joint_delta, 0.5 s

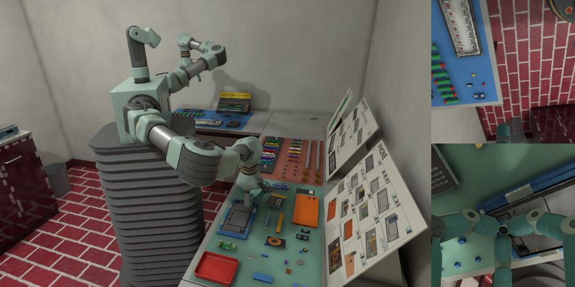R joints 86 60 -106 120 -124 79 31, 411 -270 830, 5 12 -99, -99 -14 -7, 11, tips 0 -13 133, 12 7 133, -12 6 133. L joints 109 24 63 108 21 128 87, 164 588 1123, 0 0 -100, 0 -100 0, 142, tips 0 82 147, 71 -41 147, -71 -41 147. Torso joints 347. Base. Camera 281 -1075 1450, 1 91 -42, 100 -4 -6

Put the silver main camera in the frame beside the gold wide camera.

R490499500501488492513489t500502499i497498498m503499498 B500500500
